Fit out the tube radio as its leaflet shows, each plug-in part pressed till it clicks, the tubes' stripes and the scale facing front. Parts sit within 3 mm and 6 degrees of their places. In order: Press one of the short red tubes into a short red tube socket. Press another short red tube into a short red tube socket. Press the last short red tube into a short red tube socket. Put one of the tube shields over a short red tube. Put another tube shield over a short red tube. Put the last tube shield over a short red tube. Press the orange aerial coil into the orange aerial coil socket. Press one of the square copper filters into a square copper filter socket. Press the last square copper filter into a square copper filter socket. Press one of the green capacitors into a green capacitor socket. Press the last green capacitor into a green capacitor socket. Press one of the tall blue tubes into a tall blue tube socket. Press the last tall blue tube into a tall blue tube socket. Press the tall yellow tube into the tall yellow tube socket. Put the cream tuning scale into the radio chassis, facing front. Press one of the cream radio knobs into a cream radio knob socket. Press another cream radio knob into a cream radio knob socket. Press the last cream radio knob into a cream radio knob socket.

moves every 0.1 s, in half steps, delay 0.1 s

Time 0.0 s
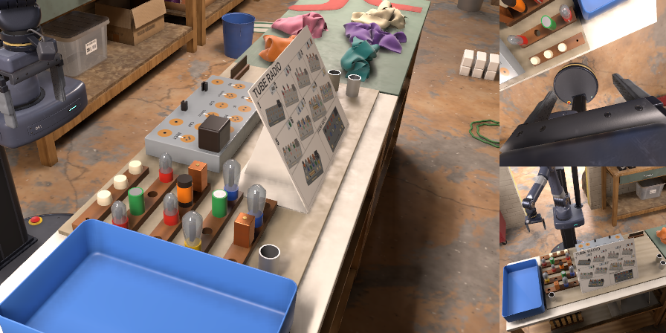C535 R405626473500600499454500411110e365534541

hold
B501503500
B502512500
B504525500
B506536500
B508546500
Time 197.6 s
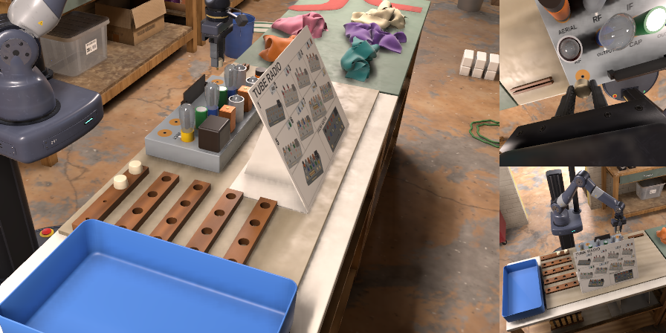C535 R484659611501600500464501407030e420554576

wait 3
R498498498
R498496496
hold
R498498498
hold
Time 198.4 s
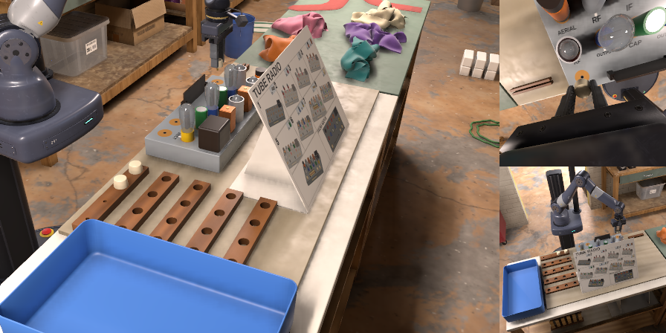C535 R484659610501600500464501407030e420554576

hold
R498514500
R498528500
R498530500
R498524500
R500520500
R500518500
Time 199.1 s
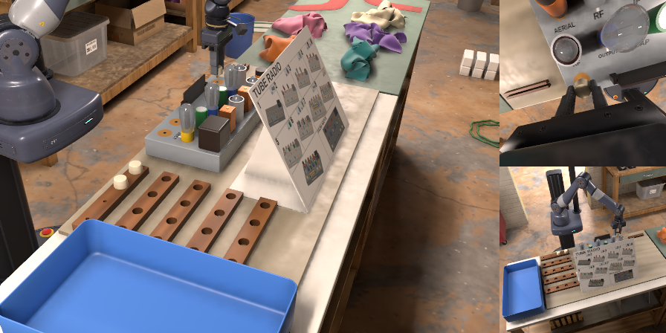C535 R484666611501600500464500407030e423557577

R498518498
R498518498
R498510498
hold
hold
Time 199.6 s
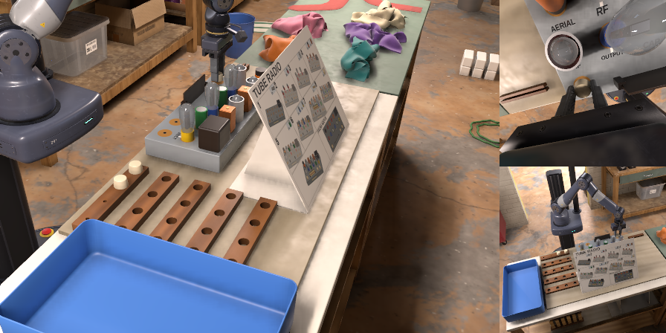C535 R484670611501600501464501407030e424558578

R498508498
R498520498
R498522498
R498520498
R498522498
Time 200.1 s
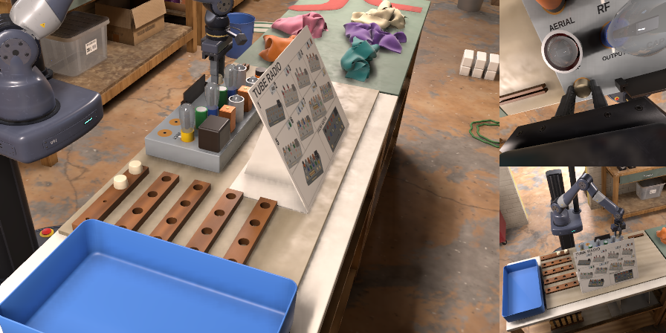C535 R484672611501600501464501407030e425559579

R498520498
R498508498
R498496498
R498494498
R498492498
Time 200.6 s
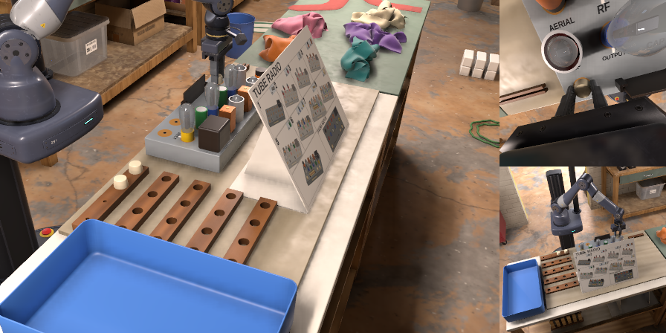C535 R484672611501600501464501407030e425559578

hold
hold
R498492498500500500510
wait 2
R498500498498500502500
hold
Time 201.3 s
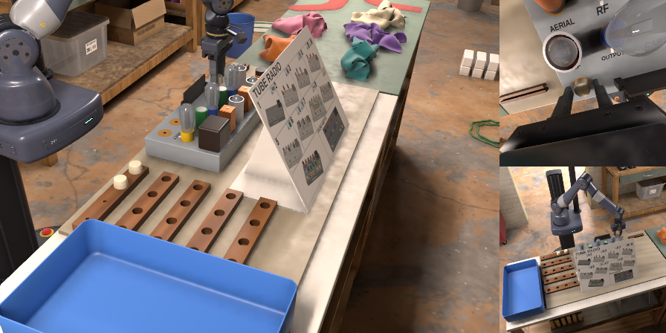C535 R484671611501600501464501407040e425559578

hold
hold
R496470496
R493440489500500500503
R485424470
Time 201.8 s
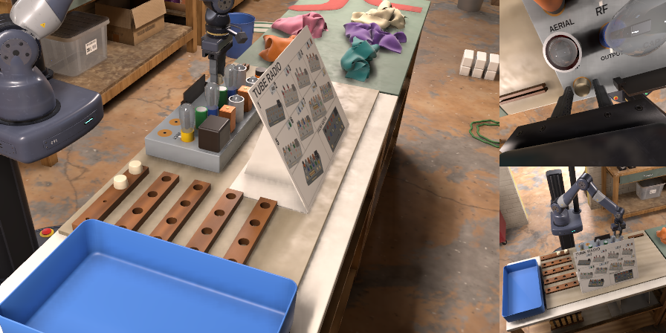C535 R483664610500600500464500407040e422556577

R478424449
R468440428
R462462413
R460484407500500500500
R459498403
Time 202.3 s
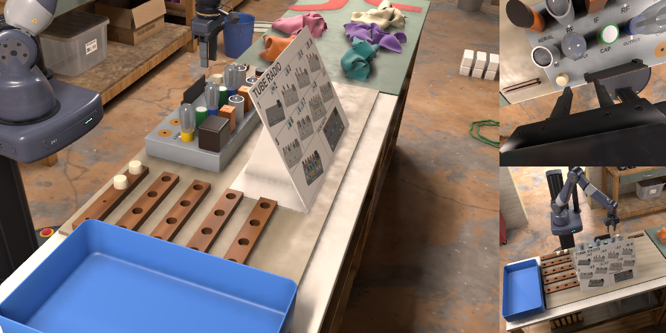C535 R476651592501600501464501407043e410543564

R459508405
R459514405
R457518402
R459518405
R459518405
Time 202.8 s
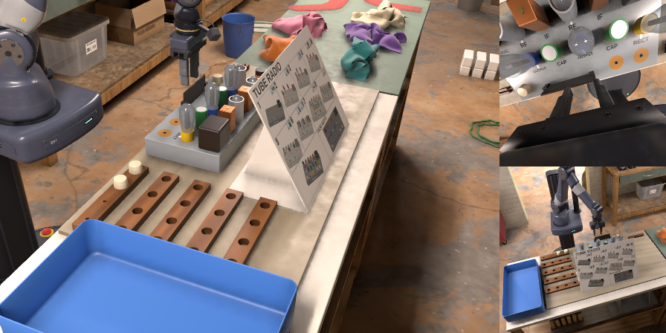C535 R465655566501600501464501407043e403538552

R459518405500500500500
R457518402
R459516403
R459518405
R459518405
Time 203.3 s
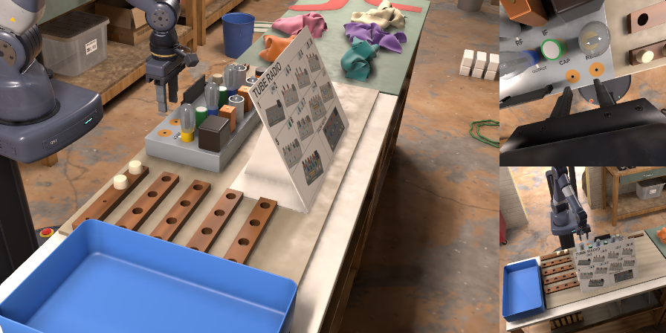C535 R453660537501600501464501407043e399536543

R461518405
R461518405
R461518405
R461518403
R461518405
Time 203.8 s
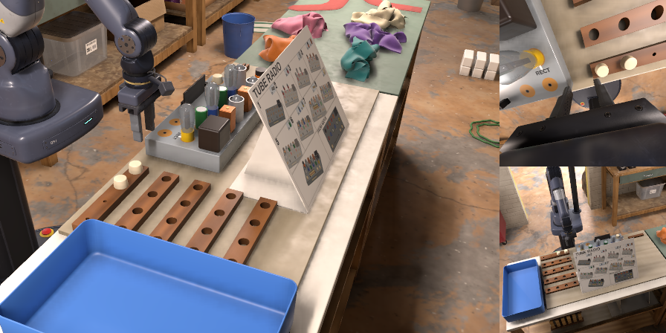C535 R444665513501600501464501407043e398537531

R460518407
R469514422
R477512441500500500500
R488514466
R495516487
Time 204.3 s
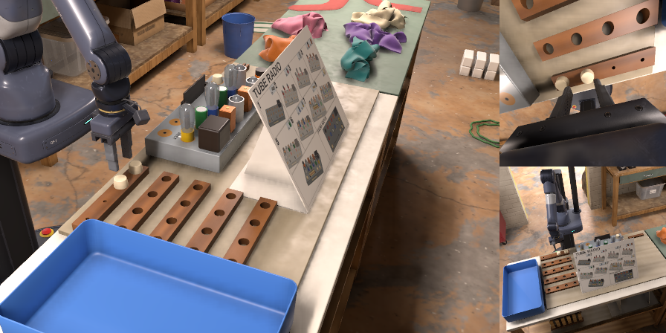C535 R435669493501600501464502407043e398540521

R500510498
R500506500
hold
hold
hold
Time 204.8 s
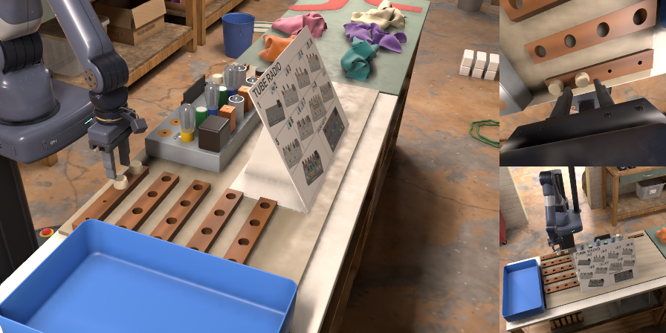C535 R435672492501600501464501407043e400541520

hold
hold
R500500502
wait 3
R500524502
R502546502
